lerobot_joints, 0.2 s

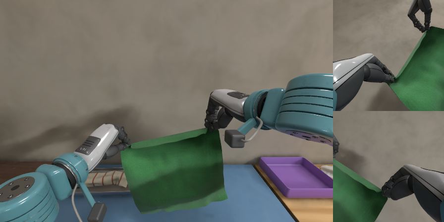R joints 107 44 -66 125 44 -79 64, 560 -111 1147, 54 15 -83, 80 22 56, 0, tips 14 37 125, 22 46 124, 4 46 125. L joints 96 54 -84 137 -2 -63 87, 559 110 1087, 77 -28 -57, -54 19 -82, 0, tips 14 -44 125, 20 -52 126, 4 -53 127. Torso joints 219. Base. Head 0 20. Camera 199 0 1313, 94 0 -34, 0 -100 0
{"right_j1.pos": 106.5, "right_j2.pos": 44.3, "right_j3.pos": -66.0, "right_j4.pos": 125.3, "right_j5.pos": 44.5, "right_j6.pos": -78.7, "right_j7.pos": 64.3, "right_grip.pos": 0, "right_thumb_x.pos": 14.4, "right_thumb_y.pos": 37.1, "right_thumb_z.pos": 124.9, "right_index_x.pos": 22.1, "right_index_y.pos": 46.4, "right_index_z.pos": 124.4, "right_middle_x.pos": 3.5, "right_middle_y.pos": 46.4, "right_middle_z.pos": 125.4, "left_j1.pos": 95.5, "left_j2.pos": 54.5, "left_j3.pos": -83.7, "left_j4.pos": 137.0, "left_j5.pos": -2.3, "left_j6.pos": -62.5, "left_j7.pos": 87.2, "left_grip.pos": 0, "left_thumb_x.pos": 13.6, "left_thumb_y.pos": -44.0, "left_thumb_z.pos": 125.3, "left_index_x.pos": 20.1, "left_index_y.pos": -52.0, "left_index_z.pos": 126.1, "left_middle_x.pos": 4.5, "left_middle_y.pos": -53.0, "left_middle_z.pos": 126.6, "t1.pos": 218.9, "forward.pos": 0.0, "left.pos": 0.0, "turn_left.pos": 0.0, "pan.pos": 0.1, "tilt.pos": 20.2}

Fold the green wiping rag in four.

{"right_j1.pos": 105.1, "right_j2.pos": 46.2, "right_j3.pos": -65.7, "right_j4.pos": 128.2, "right_j5.pos": 47.2, "right_j6.pos": -79.1, "right_j7.pos": 63.9, "right_grip.pos": 0, "right_thumb_x.pos": 16.8, "right_thumb_y.pos": 55.1, "right_thumb_z.pos": 119.3, "right_index_x.pos": 20.0, "right_index_y.pos": 37.8, "right_index_z.pos": 120.8, "right_middle_x.pos": 4.4, "right_middle_y.pos": 41.3, "right_middle_z.pos": 122.7, "left_j1.pos": 101.4, "left_j2.pos": 54.0, "left_j3.pos": -82.4, "left_j4.pos": 138.8, "left_j5.pos": 14.5, "left_j6.pos": -67.3, "left_j7.pos": 82.2, "left_grip.pos": 0, "left_thumb_x.pos": 16.7, "left_thumb_y.pos": -64.0, "left_thumb_z.pos": 118.2, "left_index_x.pos": 19.6, "left_index_y.pos": -39.3, "left_index_z.pos": 121.0, "left_middle_x.pos": 4.9, "left_middle_y.pos": -44.9, "left_middle_z.pos": 122.4, "t1.pos": 218.8, "forward.pos": 0.0, "left.pos": 0.1, "turn_left.pos": 0.0, "pan.pos": 0.0, "tilt.pos": 20.3}
